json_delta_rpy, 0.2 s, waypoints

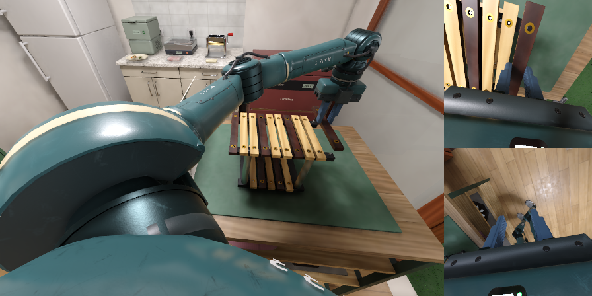R 388 -391 322, -1 1 -100, -73 -68 0, 46. L 610 291 251, 0 0 -100, 79 -62 0, 23. Base. Head 57 43. Camera 74 70 567, 40 62 -68, 84 -54 0

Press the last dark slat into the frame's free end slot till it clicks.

{"right": {"position": {"x": -0.2, "y": -0.2, "z": 0.0}}, "left": {"position": {"x": -0.3, "y": -0.2, "z": 0.2}, "grip": 0.00}, "head": {"pan": -0.1, "tilt": 0.0}}
